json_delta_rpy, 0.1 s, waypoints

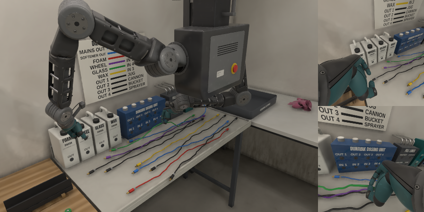R 342 -39 130, 20 35 -92, 87 -50 0, 0, tips 18 35 108, 20 48 108, 6 45 62, -10 43 55. L 309 475 259, -21 -40 -89, -98 11 18, 10, tips 17 -29 106, 18 -65 108, 7 -44 74, -10 -40 66. Base. Camera -585 846 789, 67 -63 -39, -69 -72 -3

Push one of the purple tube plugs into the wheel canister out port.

{"right": {"position": {"x": -50.3, "y": -12.2, "z": 9.9}, "rotation": {"roll": 0.0, "pitch": -0.1, "yaw": 4.7}, "thumb": {"thumb_x": 2.0, "thumb_y": 20.0, "thumb_z": -13.0}, "index": {"index_x": 4.0, "index_y": -16.0, "index_z": -14.0}, "middle": {"middle_x": 0.0, "middle_y": -0.7, "middle_z": 0.1}, "ring": {"ring_x": 0.0, "ring_y": 1.0, "ring_z": 0.0}}, "left": {"position": {"x": 0.0, "y": -0.3, "z": 0.1}, "thumb": {"thumb_x": -0.8, "thumb_y": 0.3, "thumb_z": -0.2}, "middle": {"middle_x": 0.0, "middle_y": 0.0, "middle_z": 0.1}, "ring": {"ring_x": 0.0, "ring_y": 0.0, "ring_z": 0.1}}, "base": {"forward": 0.0, "left": -0.3, "turn_left": 0.0}}
